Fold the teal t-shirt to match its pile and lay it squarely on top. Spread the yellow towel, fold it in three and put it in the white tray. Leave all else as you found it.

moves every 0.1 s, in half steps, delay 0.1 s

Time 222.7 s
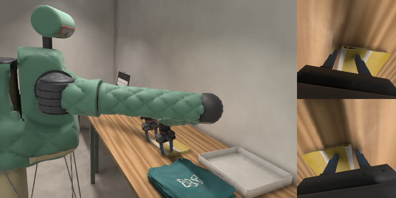C513 R537656564515598508411517458053e555551447 L515656611516598507589483542055e401587676

R500502498 L500502498
R500504498 L500504498
R500504498 L500504498
R500504498 L500502498
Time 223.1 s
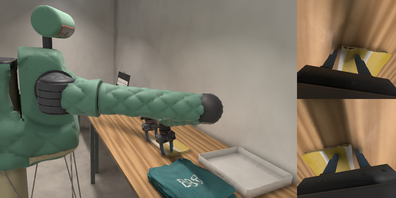C513 R537657564516598508411517458053e555552447 L515657611516598507589483542055e401587676

R500502498 L500502498
R500502498 L500504498
R500504498 L500504498
R500504498 L500502498
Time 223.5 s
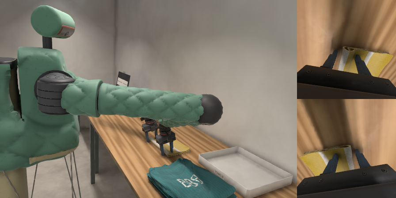C513 R537658564516598508411517458053e555553447 L515659611516598507589483542055e402588676

R500504498500500500496 L500502500502500500495
R502504500 L502504500
R504504500500500500491 L504504502500500500491
R504502502 L506502501
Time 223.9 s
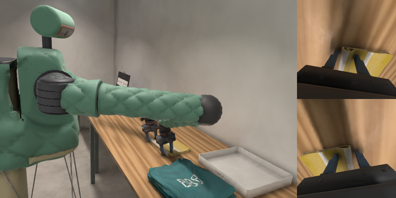C513 R537659564515598508411517458049e555553447 L515659611516598508589482542050e402588676

R504502502500500500496 L506502501500500500495
R506502501
R504500500500500500495 L504500500500500500495
R504500500 L504500500
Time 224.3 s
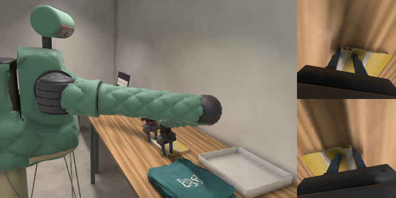C513 R538659565516598508411517457040e555553448 L516659611516598507589482542041e402588675

R504502500500500500496 L504502500500500502495
R506502499 L504502502
R504502500500500500495 L504502500500500500495
R504502500 L504502500
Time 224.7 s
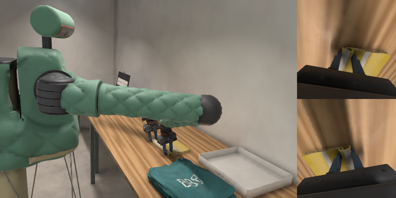C513 R539659565516598508411518457031e555553448 L517659612516599507589483542031e403588675

R504502500500500500494 L504502500500500500494
R506502501 L504502500
R504502500500500502495 L504502500500500502494
R504502500 L504502500
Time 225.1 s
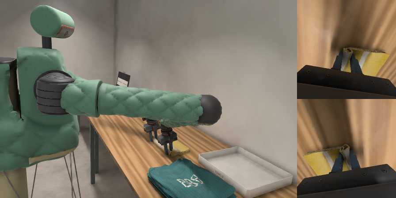C513 R540659566516598508411518458021e555553448 L518659612516598507589482542023e403588675

R504504500500500500495 L504502500500500500492
R504502500 L504502502
R504502500500500500493 L504502502500500500492
R506502499500500500493 L506500501500500500492
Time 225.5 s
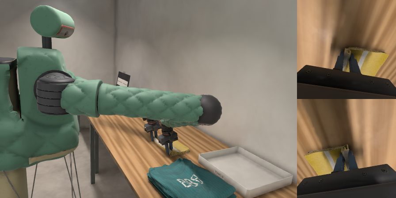C513 R541659566516598508411518458013e555553448 L519659613516598507589483542017e404588675

R506502499500500500495 L506502501500500500492
R504502500500500500495 L502502500500498500492
L500502498500498500493
L500502498500500500493
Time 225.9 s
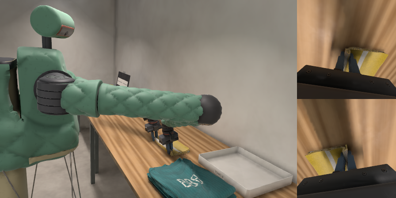C513 R542659567516598508411518457009e555553448 L520659613516598507589483542014e405588675

L500502498500500500493
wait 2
R506490501500500500507 L504490502502500500505
R512476503500502500490 L508476503502500500490
R519460506 L517460506502498498492
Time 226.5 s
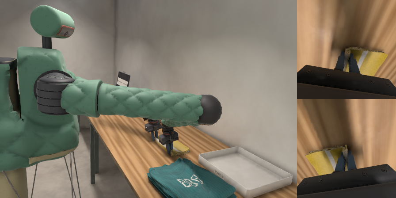C513 R542658567516598508411518457009e555553448 L520658613516598507589483542014e405588675

R523446509500500498500 L521446508502498498492
R532436512502500496500 L529436511502500496493
R538432514503500494500e501466506 L538432515503500494493
R544432513503500494500 L544432515503500494493
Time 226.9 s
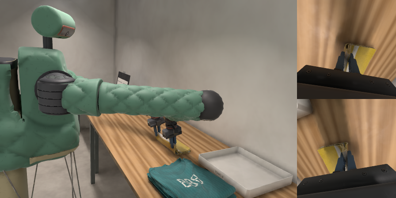C513 R548648569517598508411519458008e555548448 L525648616518598508589480542013e407584675

R548434512501500494500 L546434513503500494500
R548436512501500494500 L546436513503498494500
R548436510503500494500 L548434512503498494500
R547432502505500493500e498472498 L547432506503500494500e545474488
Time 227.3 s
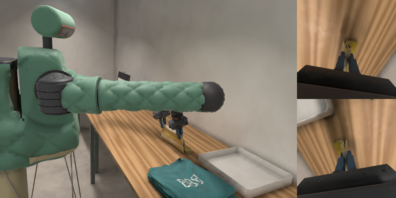C513 R558634573521597510412523458008e555540447 L535634619522597510587476542013e413579675

R548432494505500491500 L546432496503500494500
R551428486503500492500 L549428486505500493500
R552430480503500492500 L552430480505500493500
R553436475503500492500 L553436473503500494500
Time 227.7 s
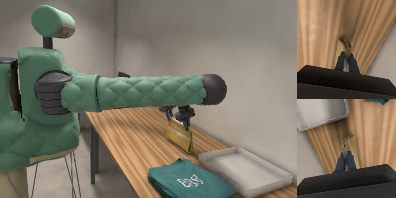C513 R569620572526596512414529459008e555532443 L546620619526596513586471541013e421573673

R555446471503500492500e497484478 L553446473503500492500
R555460471503500494500e498488482 L555460471503500492500
R557472469503500494500 L555472469503500494500
R556480465503500494500 L556482465503498496500
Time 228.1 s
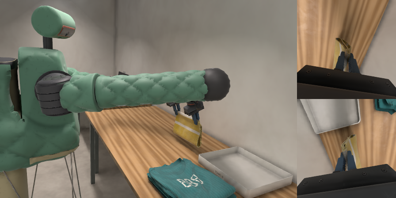C513 R579609568531594514415534459008e554527436 L557609615531594515585466540013e432569669

R556486461503500494500 L556486461503498496500
R559486457 L559484457502500496500e565498456
R559486453502500496500 L559486455502500496500e565494454
R558488451503500494500 L559488453503500496500
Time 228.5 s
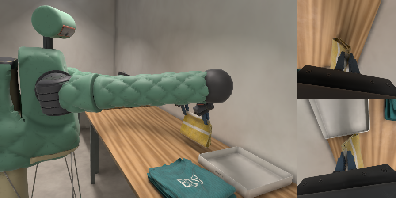C513 R592606560534593516416537460008e553527428 L570606607533593517584463540013e444568661

R562490450503500494500e497508474 L560488448503500494500
R562490448501500494500 L562488448
R560488448501500494500 L562490450502500496500
R562492446 L562492448501500494500
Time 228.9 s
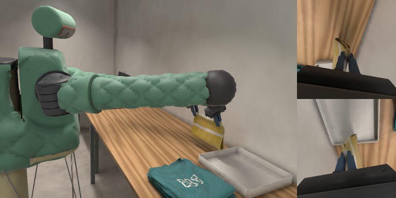C513 R608604548537591518418541461008e552527419 L585604595536591518583459539013e457567651

R564494446502502496500 L562494446
R562494450503502494500e499514490 L560494450502500496500e560496430
R561492452503500494500 L561494452503500496500e558496428
R563492452501500494500 L561496454501500494500e558496426
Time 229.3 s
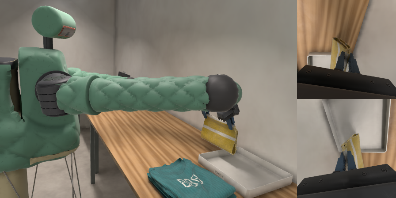C513 R622603537539590519418543462008e551529411 L600603584539590519582457538013e470565638

R561496456 L561498456
R565498456502500496500 L565496456502498496500
R567500452502500496500 L567500454
R567502452501500494500e505520511 L567502454502500496500
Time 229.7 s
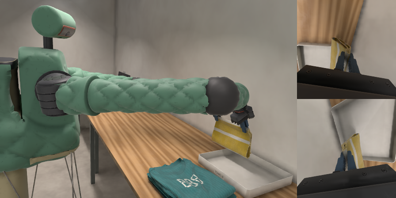C513 R635603528541589519419545462008e550531407 L613603575541589520581455538013e481563624

R567504454501500494500 L567504454502500496500
R565504456 L563506458502500496500
R563508458502500496500 L560510460502500496500
R556510467 L556512467502500496500
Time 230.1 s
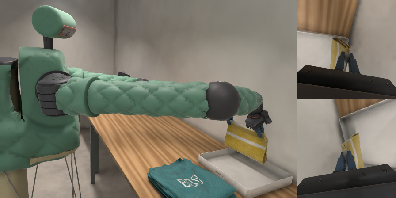C513 R653605516543588520420547462008e550534406 L630605563543588521580453538013e491562605

R549514474502500496500e513528537 L549514474502500496500
R540524481 L540526481
R531534486502500496500 L527536489
R519536492 L517536494
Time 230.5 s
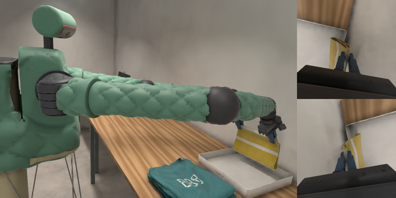C513 R664610510544587521421549463008e551538409 L642610557544587522579451537013e497562588

R512526497 L510528499
R504514498 L500514502
L494502501
R496494500
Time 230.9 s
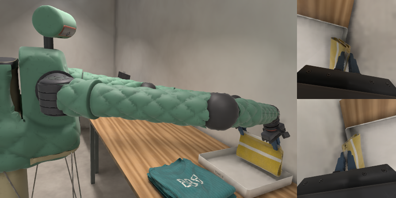C513 R668617508545587522422550463008e551542410 L646617555544587522579450537013e498564581

hold
L496494500
hold
hold
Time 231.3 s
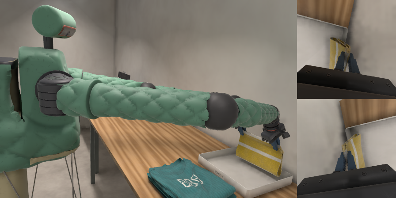C513 R668617508545587522422550463008e551542410 L646617555545587522578450537013e498565581

hold
hold
R492500501500500498508 L490502501500500498506
R490510501500500498490 L488510499500500498490
